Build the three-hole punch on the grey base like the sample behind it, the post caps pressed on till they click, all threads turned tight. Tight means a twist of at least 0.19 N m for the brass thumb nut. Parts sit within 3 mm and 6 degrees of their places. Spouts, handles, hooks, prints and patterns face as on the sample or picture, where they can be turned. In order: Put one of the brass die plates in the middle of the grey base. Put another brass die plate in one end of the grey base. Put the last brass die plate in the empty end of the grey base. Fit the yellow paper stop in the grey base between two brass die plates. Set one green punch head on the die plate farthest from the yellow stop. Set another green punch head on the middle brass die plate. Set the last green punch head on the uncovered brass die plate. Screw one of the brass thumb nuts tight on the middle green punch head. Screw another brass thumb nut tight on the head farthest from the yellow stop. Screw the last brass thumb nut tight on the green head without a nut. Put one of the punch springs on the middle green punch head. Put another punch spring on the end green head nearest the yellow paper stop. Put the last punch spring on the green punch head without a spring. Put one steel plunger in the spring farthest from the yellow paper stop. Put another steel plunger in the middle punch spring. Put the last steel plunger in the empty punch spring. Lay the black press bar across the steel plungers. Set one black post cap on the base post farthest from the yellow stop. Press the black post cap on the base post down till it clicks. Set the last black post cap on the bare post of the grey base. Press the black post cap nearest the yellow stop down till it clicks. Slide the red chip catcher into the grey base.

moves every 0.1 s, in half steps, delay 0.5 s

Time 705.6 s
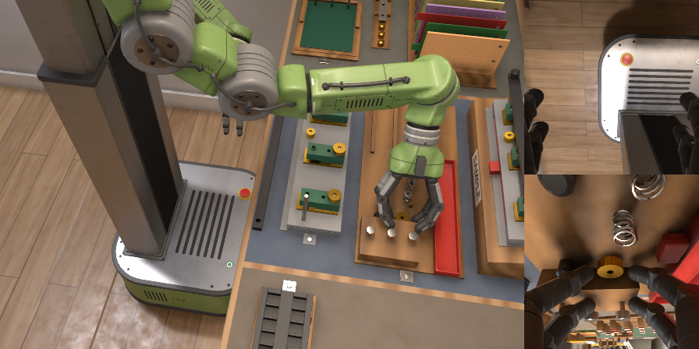C556 R564709368491581442599500484033t518475647i518524646m482525647r482475647e493653401 L482772490500600500483500401126t518574647i518426647m482426647r482574647e435655518

Rt500505500i500495500m500495500r500506500
Rt500503500i500495500m500495500
Rt500500499i500501500m500495500r500506500
Ri500500499m500495500r500506499
Rt500500499m500495500r500506499
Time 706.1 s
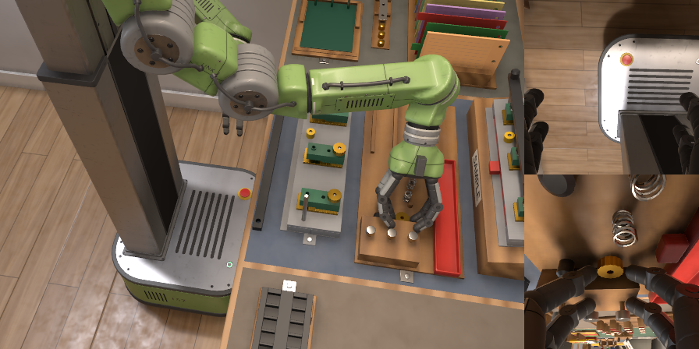C556 R564709368491581442599500484024t518480647i518520646m482521647r482476647e493653401 L482772490500600500483500401126t518574647i518426647m482426647r482574647e435655518

Rm500495500r500506500
Rt500499500r500505500
Rr500505500
Rr500505500
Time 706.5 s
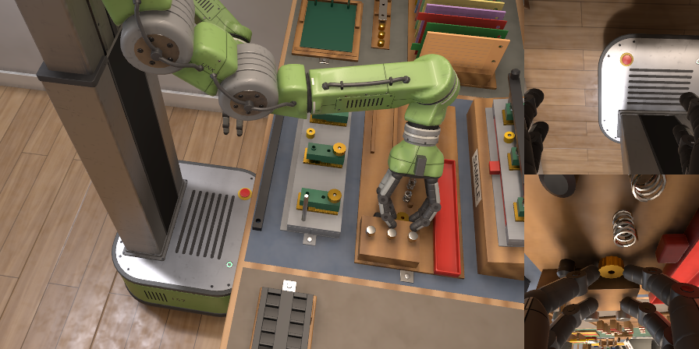C556 R564708368491581442599500483022t518481647i518519647m482515647r482478647e493653401 L482772490500600500483500401126t518574647i518426647m482426647r482574647e435655518

Rr500505500
Ri500501500r500505500
Rt500504499i500494499m500494498r500506498
Rt500512496i500483494m500483492r500517492
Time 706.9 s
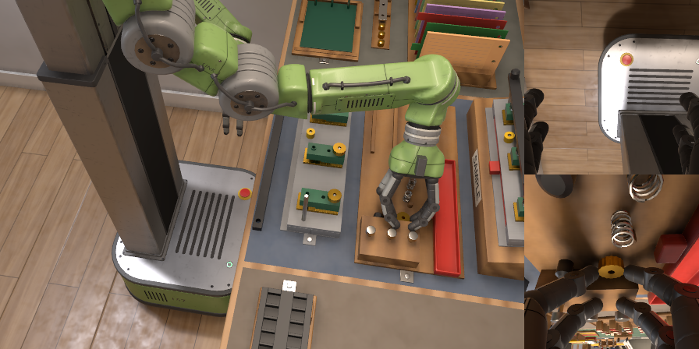C556 R564709368491581442599499484023t518480646i518520646m482511647r482483647e493653401 L482772490500600500483500401126t518574647i518426647m482426647r482574647e435655518

Rt500519492i500473488m500474485r500525486
R498500498t500517493i500476489m500480488r500520489
R496488500t500518492i500475488m500479488r500521489
R494474505500496500500t500516494i500477490m500482490r500518491
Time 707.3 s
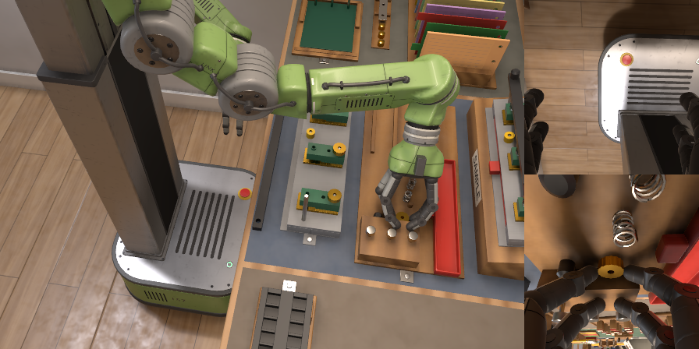C556 R564708368491581442599499483024t518480646i518520646m482510647r482486647e493653401 L482772490500600500483500401126t518574647i518426647m482426647r482574647e435655518

R492466521500480500500t500510497i500485495m500490495r500510496
R483466538500462500500t500505499i500490497m500492497r500508498
R475468556500442500500t500504499i500486495m500491496r500509497
R472470569500426500500t500507497i500484493m500488494r500513494
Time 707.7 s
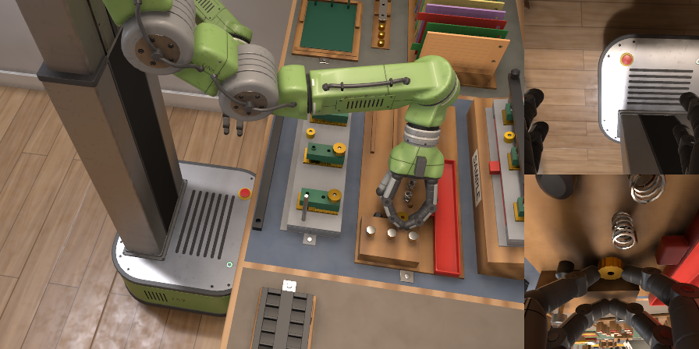C556 R564709368491581442599500484018t518483646i518517646m482503644r482492644e493653401 L482772490500600500483500401126t518574647i518426647m482426647r482574647e435655518

R468474575498420500500t500510496i500481491m500484492r500516492
R468476575498418500500t500512495i500479490m500482490r500518491
R470478575500416500500t500513494i500476488m500479488r500520489
R472480575500416500500t500515493i500473486m500477486r500523487
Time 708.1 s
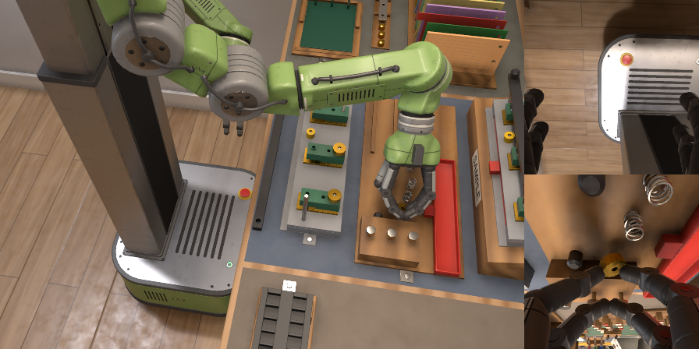C556 R562702373502581442600500502014t518486645i518515646m482503644r482492645e482656402 L482772490500600500483500401126t518574647i518426647m482426647r482574647e435655518

R472482575500416500500
R472484575500416500500t500515494i500471485m500476486r500524487
R472486575502416500500i500471484
R472488575502416502500
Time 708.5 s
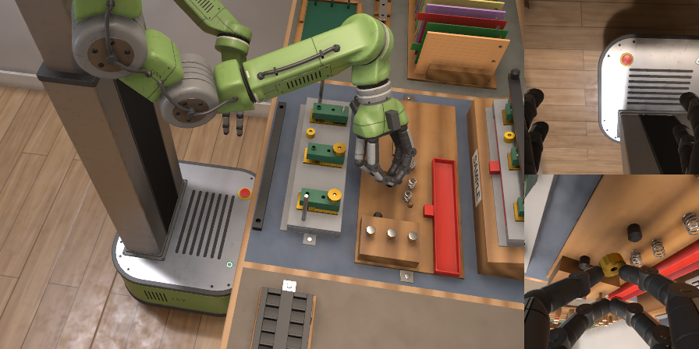C556 R557697389533581451583500557013t518486645i518515646m482503644r482492645e460660400 L482772490500600500483500401126t518574647i518426647m482426647r482574647e435655518

R474488573500416502500
R476490572500416500500
R480492568502422500500
R483496560502432500500t500513494i500470482
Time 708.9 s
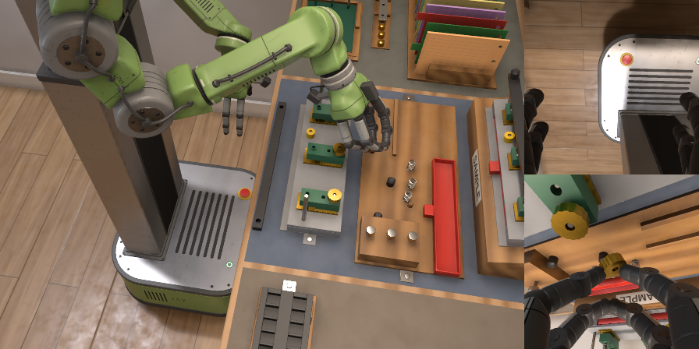C556 R552693405555581478536500593012t518488644i518516647m482502644r482492645e444659396 L482772490500600500483500401126t518574647i518426647m482426647r482574647e435655518

R488500543502448500500
R491506531502464502500e515528507 Le500500498
R495508516502480502500t501512495i500471484m500478487r500523488e514536505
R501508506t501508497i500476487m500483490r500518491e510526503 Le496502502
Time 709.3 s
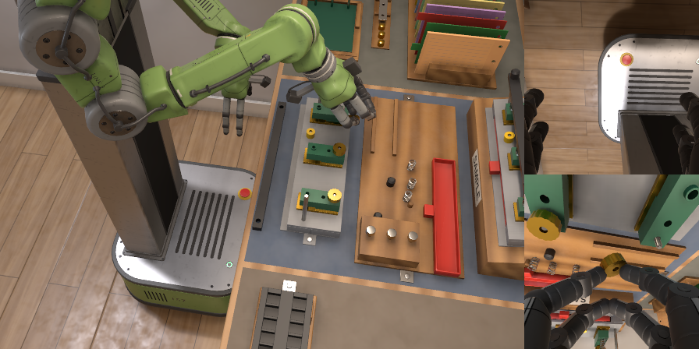C556 R546691421557581512477501597012t518488644i518516647m482502644r482492645e438657395 L482772490500600500483500401126t518574647i518426647m482426647r482574647e435655518

Rt501503499i499482491m500489494r500512495
Rt500502500i499484493m500491496r500510496
Ri499485493
Rt500506498i499487494
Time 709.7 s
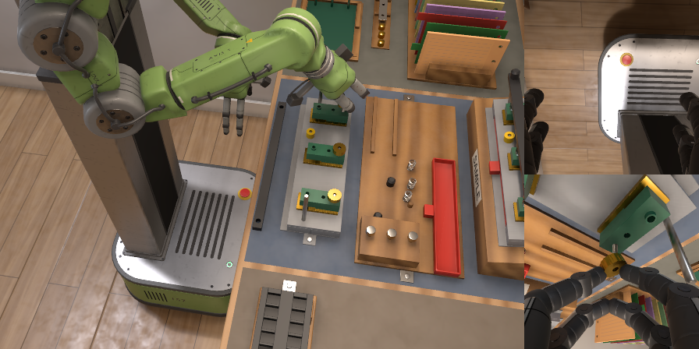C556 R543691431550581531447500585012t518488644i518516647m482502644r482492645e440661396 L482772490500600500483500401126t518574647i518426647m482426647r482574647e435656518

hold
R500500500500504500500
R502500498502510502500
R502500498504518504500
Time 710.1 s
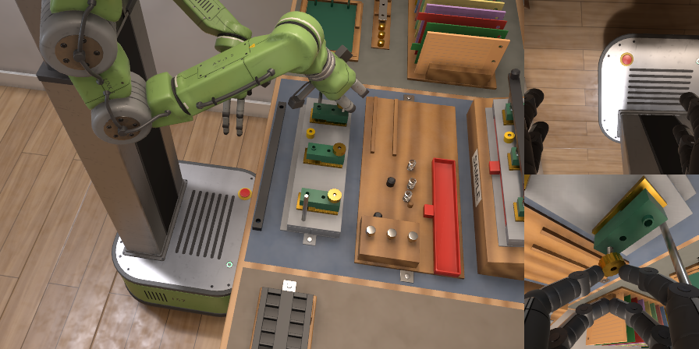C556 R543692431549581532445500584014t519484646i518514646m482503645r482492645e440663396 L482772490500600500483500401126t518574647i518426647m482426647r482574647e434656519

R504498496508526505500
R504498496511534507500
R503498494513538507500
R501498494515542507500
